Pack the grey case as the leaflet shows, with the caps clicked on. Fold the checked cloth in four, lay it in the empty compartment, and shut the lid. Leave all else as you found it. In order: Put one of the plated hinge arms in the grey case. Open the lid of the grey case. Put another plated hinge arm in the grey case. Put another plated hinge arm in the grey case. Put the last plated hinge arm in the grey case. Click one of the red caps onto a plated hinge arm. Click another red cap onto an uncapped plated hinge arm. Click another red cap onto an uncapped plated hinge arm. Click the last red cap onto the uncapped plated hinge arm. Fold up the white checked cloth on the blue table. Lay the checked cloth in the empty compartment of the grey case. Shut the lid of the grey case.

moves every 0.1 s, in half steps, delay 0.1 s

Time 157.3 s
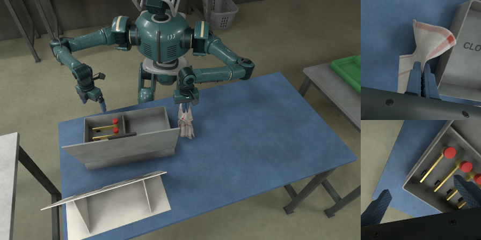C551 R403734452500600500588500453110e359692512 L511736446500600500402500480003e578694476

L436538490
L436536490
L436530488
L436528488
L436526488
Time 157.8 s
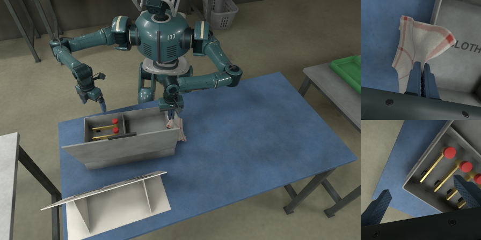C551 R403734452500600500588500453110e359692512 L493746443500600500402500480003e563698469

L436524488
L441524487
L443524488
L445526489
L448528490
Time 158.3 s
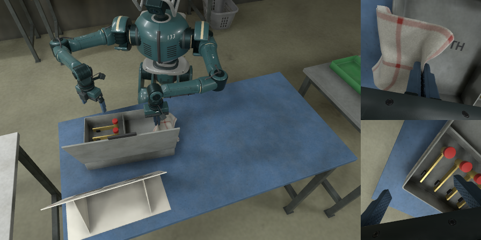C551 R403734452500600500588500453110e359692512 L477753439500600500402500480003e547701465

L455530490
L458532492
L460534492
L460534492
L463532491
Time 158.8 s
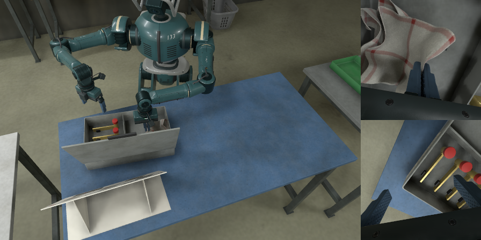C551 R403734452500600500588500453110e359692512 L465762437500600500402500480003e534705465

L463534491
L462534493
L464532494
L478520496
hold
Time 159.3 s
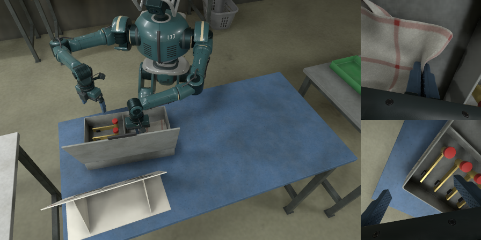C551 R403734453500600500588500453110e359692512 L456770435500600500402500480004e523709467

hold
hold
L494502498500498500536
L488502498
L484502497
L486498497
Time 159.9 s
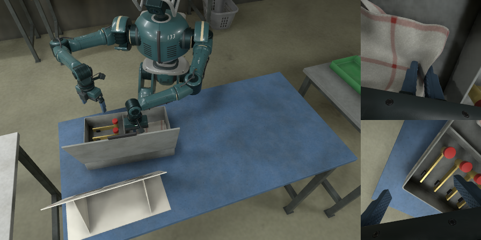C551 R403734452500600500588500453110e359692512 L454770435500600500402500479022e520709468

L486498497
L484498497
L486498497
L486494497
L492476497
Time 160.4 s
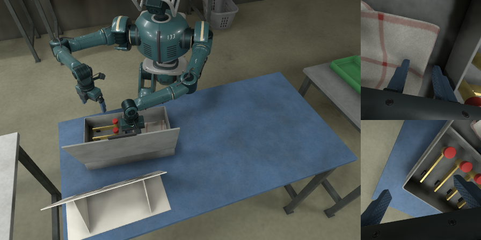C551 R403734452500600500588500453110e359692512 L450770434500600500402500479040e515708469

L498452499
L500424500
R503498499 L504406499
R509490486495496502500 L516410502
R518478473489492507500 L535426502
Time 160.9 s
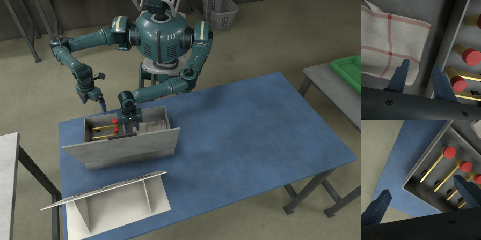C551 R403734452500600500588500453110e360692511 L450751434500600499402500479040e518698468

R531462454482486508500 L561448503
R543450439475482510500 L582468504
R547446434473480511500 L596484505
R547446434473478510500 L606490506
R547444434471480509500 L608492507
